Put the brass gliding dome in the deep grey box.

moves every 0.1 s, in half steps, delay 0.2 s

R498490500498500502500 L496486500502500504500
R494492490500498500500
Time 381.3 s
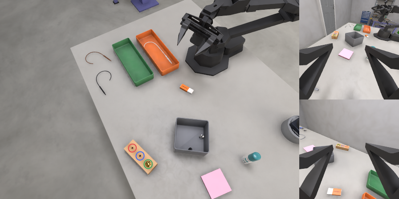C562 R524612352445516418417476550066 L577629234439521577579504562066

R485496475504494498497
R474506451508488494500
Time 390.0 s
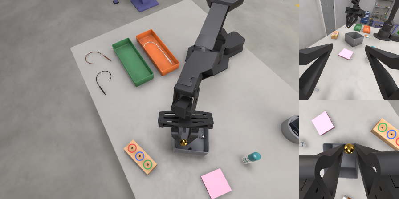C562 R521641286501594465400504506021 L577629234439521577579504561066

R539492522
hold
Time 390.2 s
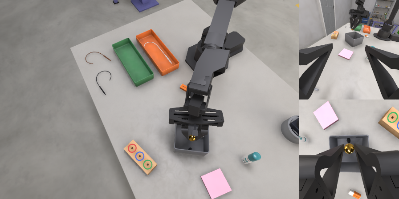C562 R527643290500595470400503508021 L577629234439521577579504561066

R506478502496502502500
hold
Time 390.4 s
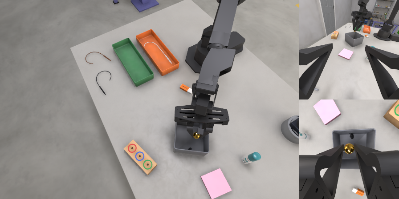C562 R530644292500596473400502509021 L577629234439521577579504561066

hold
R500474496
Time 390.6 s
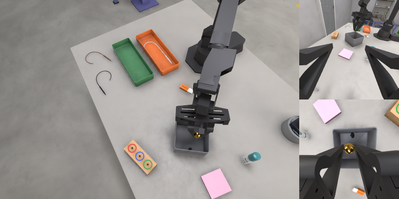C562 R531645292499596473400502510021 L577629234439521577579504561066

R498478496
R490504500496504502500
R480532505498506502500
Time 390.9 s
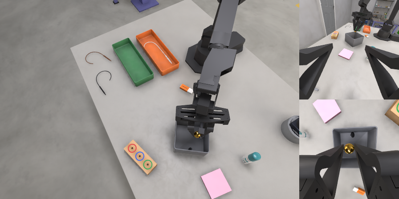C562 R531645292500596474401502510021 L577629234439521577579504561066

R472558509
R468576509500508502500
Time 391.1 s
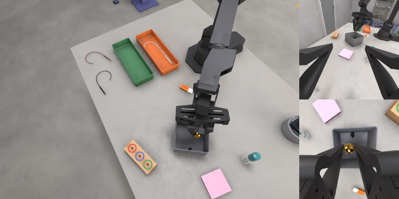C562 R530645292499596473401502510021 L577629234439521577579504561066

R474578505
R484574501
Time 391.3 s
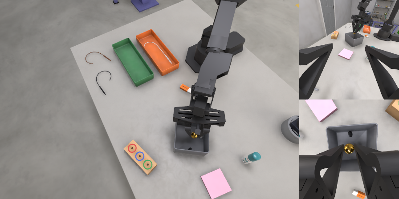C562 R528651293498596474401502512021 L577629234439521577579504561066

R492566500
R494556498
